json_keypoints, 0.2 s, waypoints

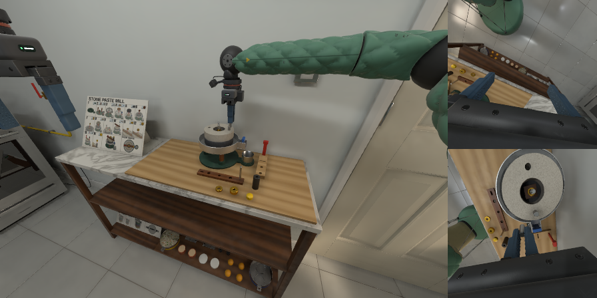R 742 16 237, -1 0 -100, 97 -25 -1, 10. L 376 347 354, 0 0 -100, 0 100 0, 110. Camera 149 9 447, 86 5 -51, 6 -100 0
{"right": {"points": [743.5, 16.2, 357.3, 727.4, 19.8, 237.5, 756.9, 12.2, 237.2]}, "left": {"points": [375.8, 347.0, 473.8, 375.6, 411.9, 353.8, 375.6, 281.9, 353.9]}}

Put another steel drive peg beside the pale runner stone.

{"right": {"points": [787.2, 88.9, 387.3, 777.7, 91.6, 267.3, 797.5, 86.5, 267.4]}, "left": {"points": [375.7, 346.4, 473.9, 375.6, 411.3, 353.8, 375.6, 281.3, 353.9]}}
